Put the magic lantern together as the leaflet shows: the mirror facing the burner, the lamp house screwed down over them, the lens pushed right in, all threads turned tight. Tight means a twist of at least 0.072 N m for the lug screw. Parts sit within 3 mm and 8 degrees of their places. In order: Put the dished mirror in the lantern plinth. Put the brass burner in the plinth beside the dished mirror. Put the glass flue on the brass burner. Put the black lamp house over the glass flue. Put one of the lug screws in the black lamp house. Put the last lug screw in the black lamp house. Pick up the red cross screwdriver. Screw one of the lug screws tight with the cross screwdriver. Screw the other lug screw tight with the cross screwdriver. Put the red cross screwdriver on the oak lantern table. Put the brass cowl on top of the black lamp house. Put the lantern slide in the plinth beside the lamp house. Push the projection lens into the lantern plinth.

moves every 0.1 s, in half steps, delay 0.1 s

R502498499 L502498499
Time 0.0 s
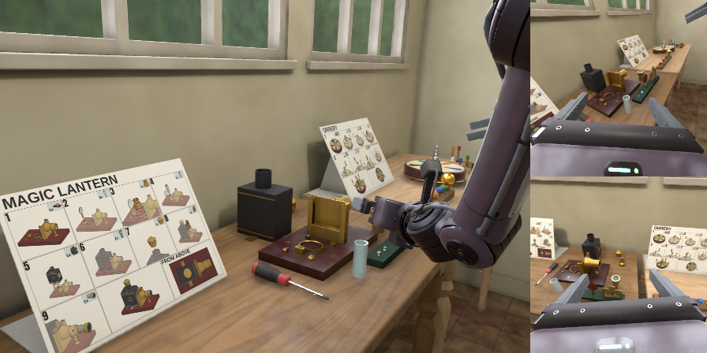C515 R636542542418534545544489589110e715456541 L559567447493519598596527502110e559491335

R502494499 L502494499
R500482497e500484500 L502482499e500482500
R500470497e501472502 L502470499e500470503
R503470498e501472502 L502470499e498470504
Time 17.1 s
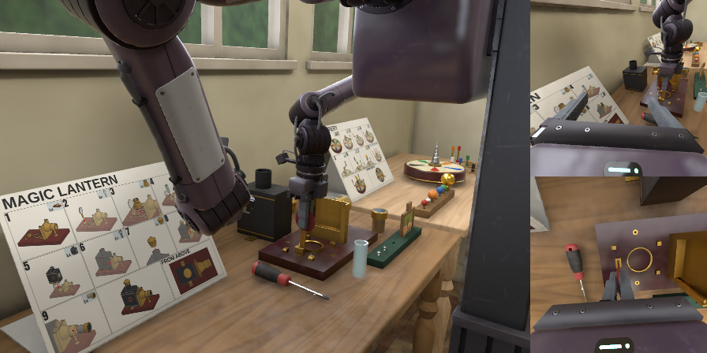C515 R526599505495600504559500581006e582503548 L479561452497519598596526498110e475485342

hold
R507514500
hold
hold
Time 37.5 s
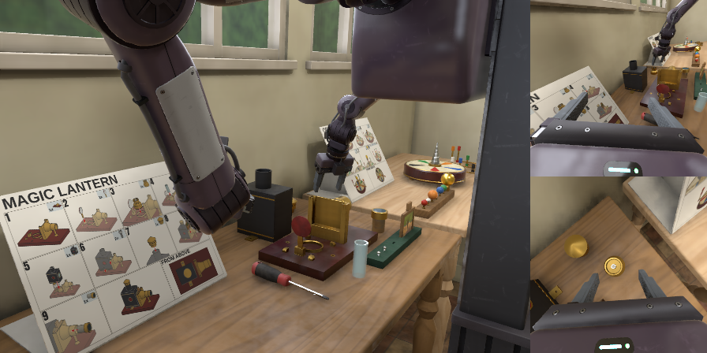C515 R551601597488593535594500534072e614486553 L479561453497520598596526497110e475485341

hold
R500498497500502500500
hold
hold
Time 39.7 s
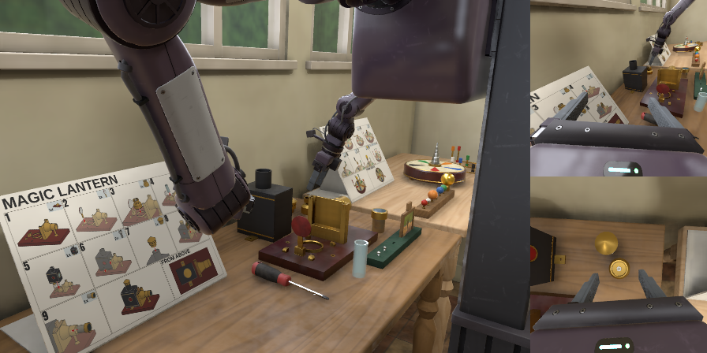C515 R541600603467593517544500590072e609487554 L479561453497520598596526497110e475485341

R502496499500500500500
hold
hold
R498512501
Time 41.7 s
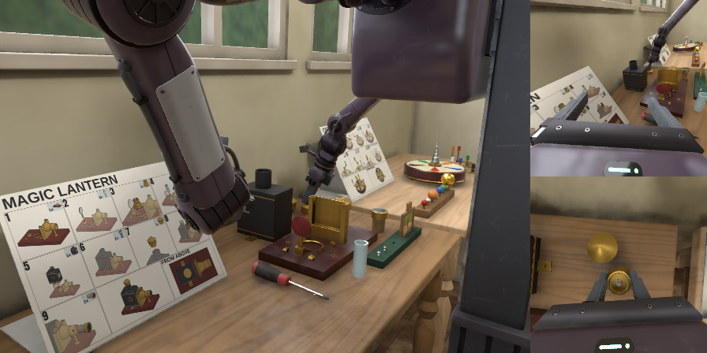C515 R536613606466593516543500590040e596497552 L479561453497519598596526497110e475485341

R500498497501500502490
R502498499500500500490
hold
hold
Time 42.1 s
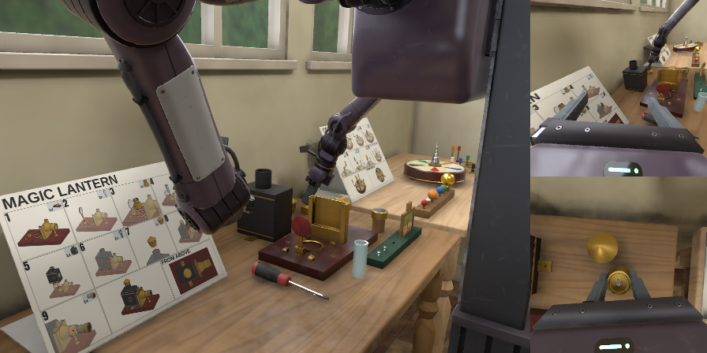C515 R536613606466593516543500590040e597497552 L479561453497519598596526497110e475485341

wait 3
R500484497
R503464493
R500432476500502500500
R498408452
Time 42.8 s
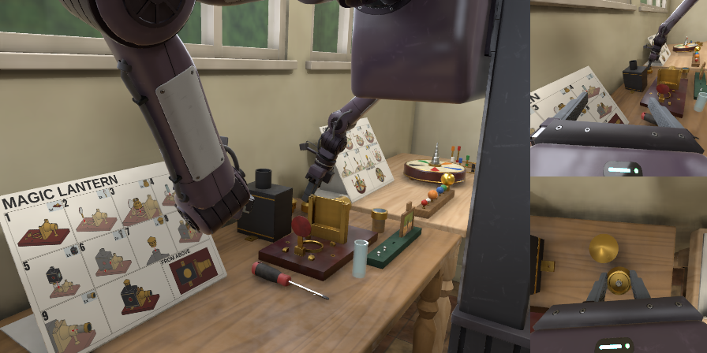C515 R537608605466593517544500590040e603491554 L479561453497520598596526497110e475485341

R498408428500504500500
R495420410
R488430400500504500500
R483440397500506500500
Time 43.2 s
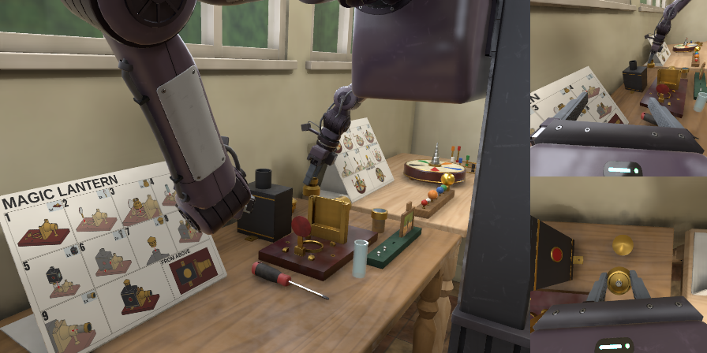C515 R536592592467593518546500589040e615482554 L480561453497519598596527497110e475485341

R482448392498506501500e518476497
R482452390498506501500e509482499
R484456391500506500500
R486464387499504498500
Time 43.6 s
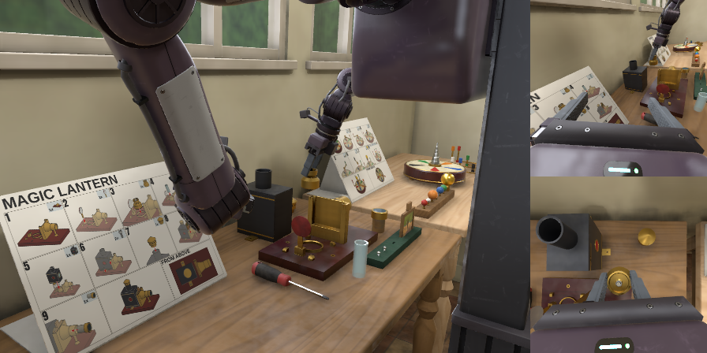C515 R532579568467592519550500587040e621477552 L479561453497519598596526497110e475485341

R486472384497504500500
R485482383498506501500
R490504387500506500500
R494528391500506500500
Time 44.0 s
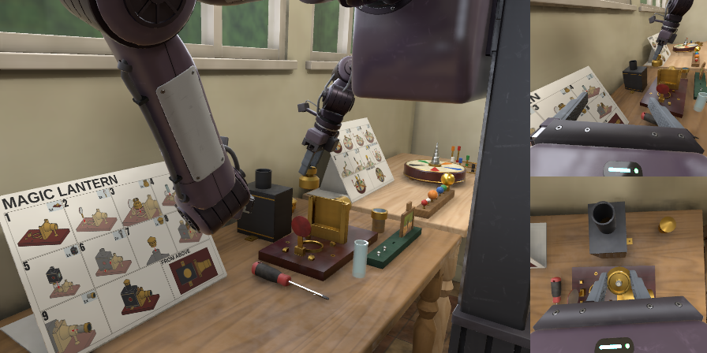C515 R529573543468593520554500584040e617479553 L479561453497519598596526497110e475485341

R501560408500506500500
R508586428500506500500
R512600452e461550491
R511600470e466542490
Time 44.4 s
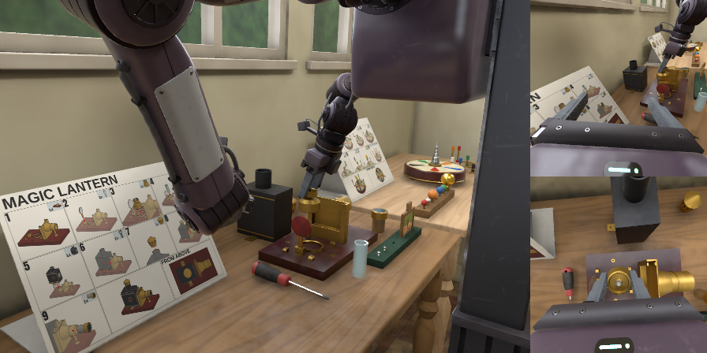C515 R529589521470593522558500581040e604492553 L479561453497519598596526497110e475485341

R508568487
R505532497
hold
R501500502500502500500
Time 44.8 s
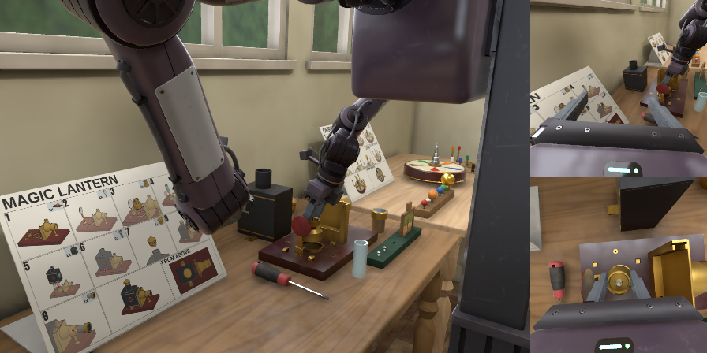C515 R530602519469593522558500582040e601496552 L479561453497519598596526497110e475485341

hold
hold
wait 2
R503500500 L503498500
hold
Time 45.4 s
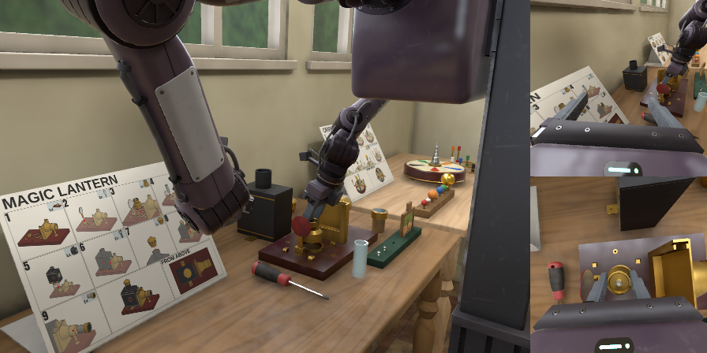C515 R530602519470593522559500581040e601496552 L479561453497519598596526497110e475485341

hold
R503498500
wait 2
R502504499
R503510500501500502500
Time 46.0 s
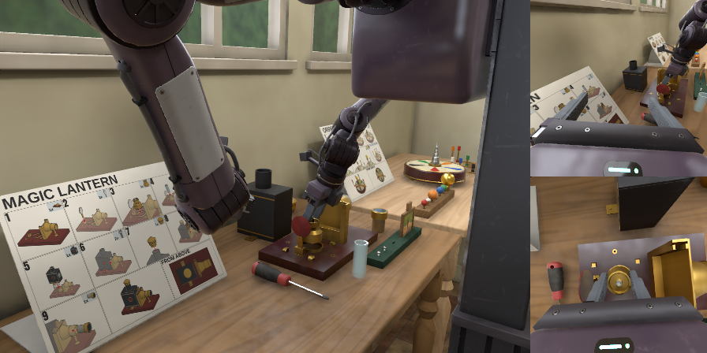C515 R530602519470593522559500581040e601496552 L479561453497519598596526497110e475485341

R504514499
R504514499
R502514499
R502512499
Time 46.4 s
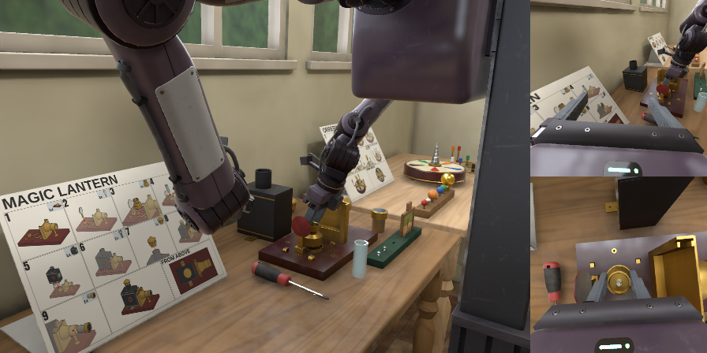C515 R530605519469592522559500581040e600497552 L479561453497519598596526497110e475485341

R503510498
R503506500
R502502499
R502500499
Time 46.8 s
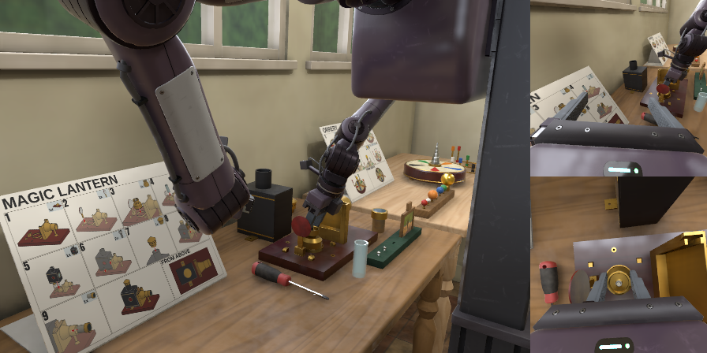C515 R530607519469592522559500581040e599499551 L479561453497519598596526497110e475485341

hold
hold
R502500499500500500515 L503500500
hold
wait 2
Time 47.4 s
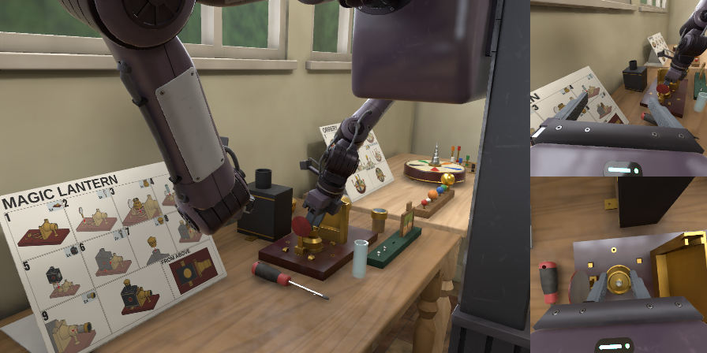C515 R530607519469592522559500581042e599499551 L479561453497519598596526497110e475485342

hold
R503500500
R506490498
R511472495
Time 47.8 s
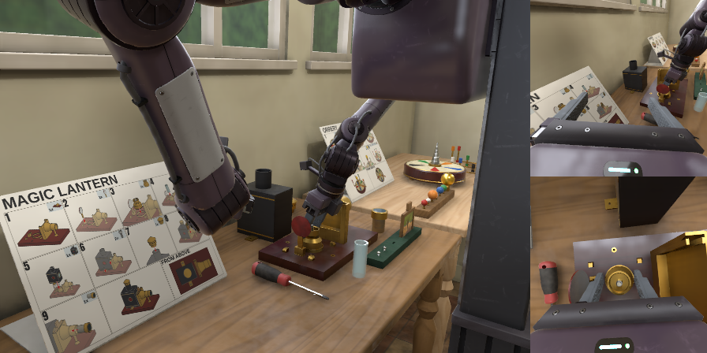C515 R530607519469592522559500581055e599499551 L479561453497519598596526497110e475485342

R519452489
R528434480500498500500
R546434465499494498508
R573452443497486495500
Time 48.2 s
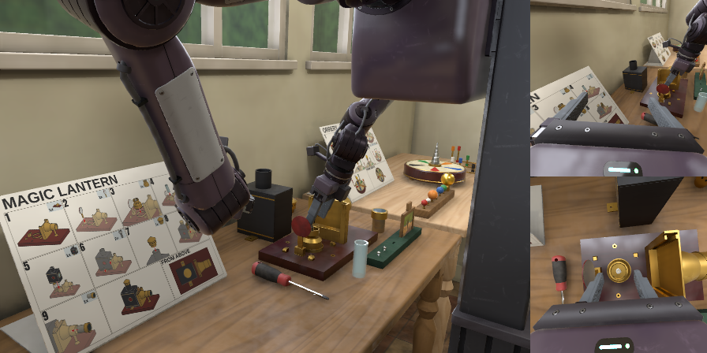C515 R535596516469592522558500582055e605494552 L479561453497519598596526497110e475485342

R590472426496480491500
R593486414496478491500e528488495
R583500416496478491500
R567510432495482493500e511512492
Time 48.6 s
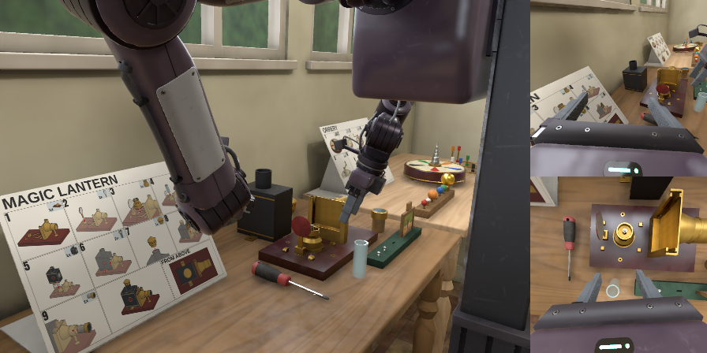C515 R554590499472595515545499589063e614489552 L480561453497519598596526497110e475485342

R545518453495488496500e509520489
R519524479499494498500e501520494
R504520495e497516495
hold
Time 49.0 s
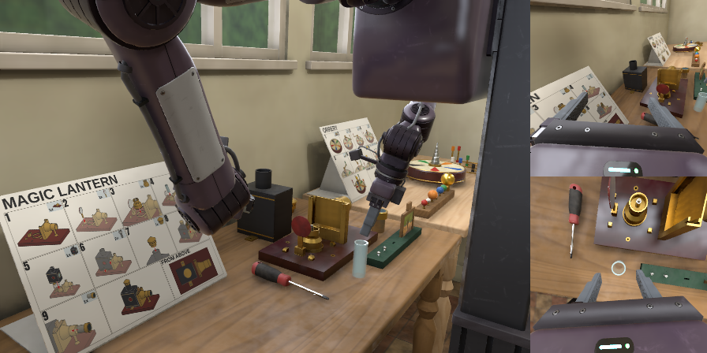C515 R561594491474596511538500593063e615493550 L480561453497519598596526497110e475485342

hold
R502500499
L503498498
hold
R503502500
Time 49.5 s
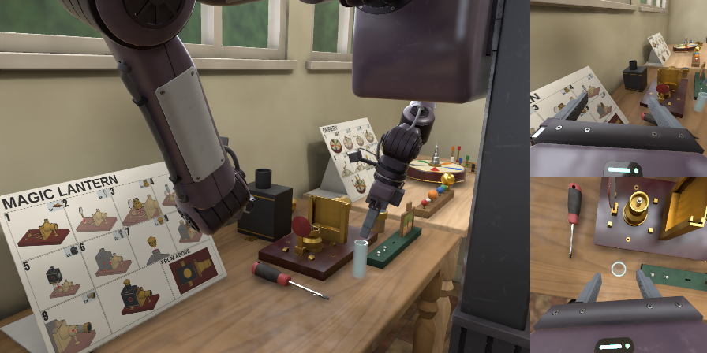C515 R561595491474596511538500593063e615494550 L479561453497519598596526497110e475485342

R498514501
R494528502
R491540504
R491546504
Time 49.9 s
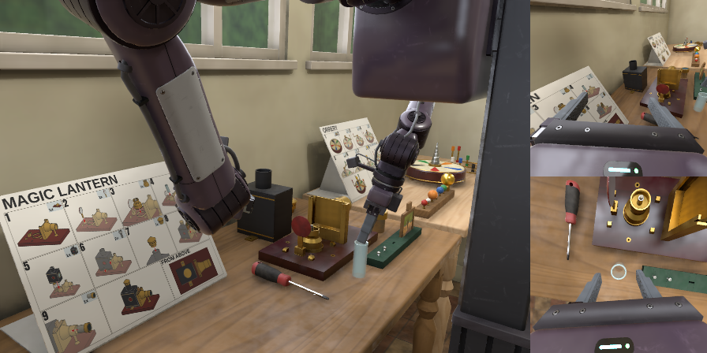C515 R560599492474596511538500593063e614496550 L480561453497519598596526497110e475485342

R491544504
R492538503
R494526502
R498514501
